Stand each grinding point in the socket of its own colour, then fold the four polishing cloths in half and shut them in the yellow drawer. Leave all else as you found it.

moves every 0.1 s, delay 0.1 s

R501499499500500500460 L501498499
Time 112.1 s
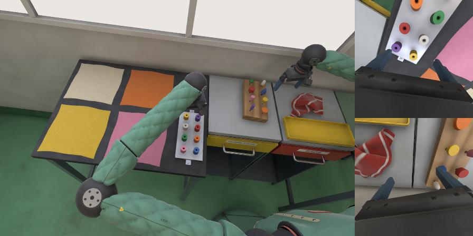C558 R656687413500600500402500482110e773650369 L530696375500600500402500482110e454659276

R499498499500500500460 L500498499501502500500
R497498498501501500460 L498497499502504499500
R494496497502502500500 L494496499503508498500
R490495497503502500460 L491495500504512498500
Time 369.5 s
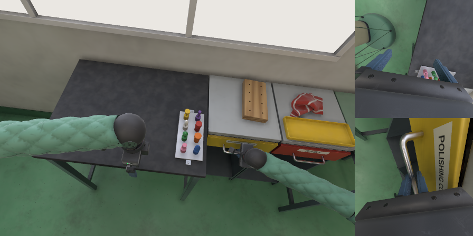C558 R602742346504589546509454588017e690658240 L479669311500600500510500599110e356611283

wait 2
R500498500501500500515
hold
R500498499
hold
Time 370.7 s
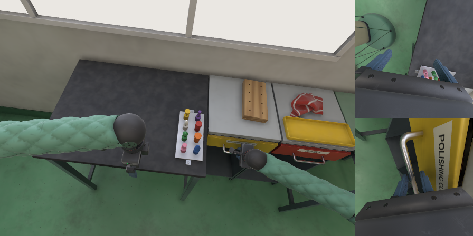C558 R602742346504588547509453588032e690658239 L479669311500600500510500599110e356611283

R499491494
R499485491
R499480489
R498477487
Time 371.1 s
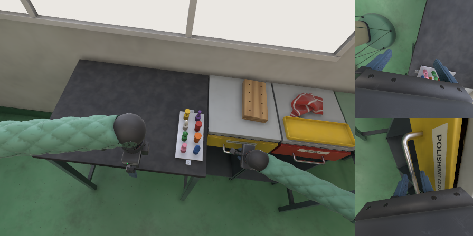C558 R602738343504588547509453588032e691656238 L479669311500600500510500599110e356611283

R499475486499500499540
R502470483496500500540
R505464480493500501540
R507462477491500501540e507480493
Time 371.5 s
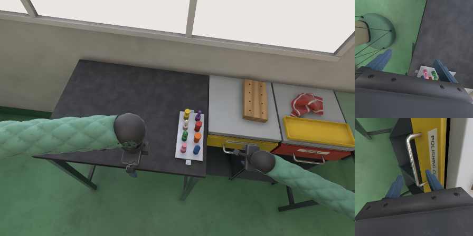C558 R602727337504590543509456590070e694652234 L479669311500600500510500599110e356611283

R507460476490500501532e507479493
R507459476489500501500e506479494
R509460476489500501500
R514462475489500501500
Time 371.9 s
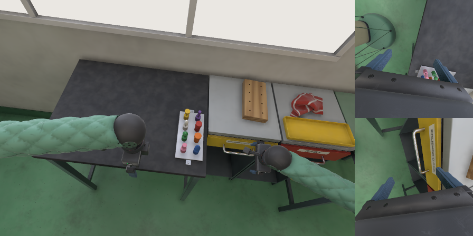C558 R606709326503596529509471595110e699641228 L479669311500600500510500599110e356611283

R520464475490500501500
R523466475491500501500
R524467475492500500500
R525468475492500500500
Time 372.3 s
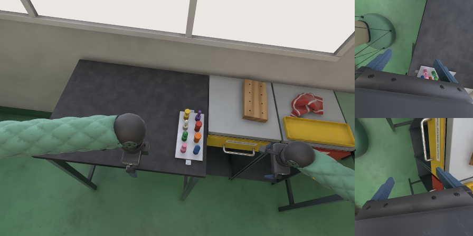C558 R615696316502599517510483598110e703634218 L479669311500600500510500599110e356611283

R526467475491500501500
R526467475491500501500
R524468476492500501500
R519475480494500500500
